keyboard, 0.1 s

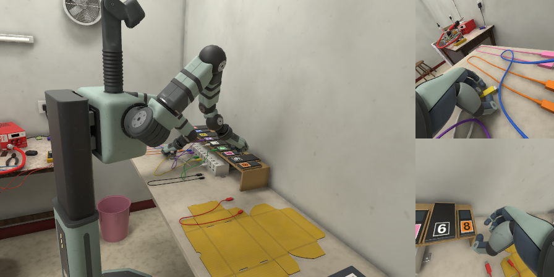R 166 446 1121, 11 87 48, 97 1 -23, 14, tips 14 21 91, 14 59 92, 6 36 62, -8 33 55. L -181 643 1478, -4 88 47, 100 1 7, 12, tips 15 -23 90, 14 -57 92, 5 -37 62, -8 -34 55. Base. Camera 647, 3 33 94, 100 -8 0

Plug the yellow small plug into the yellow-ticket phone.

R> x1 L> d1 f2 w1
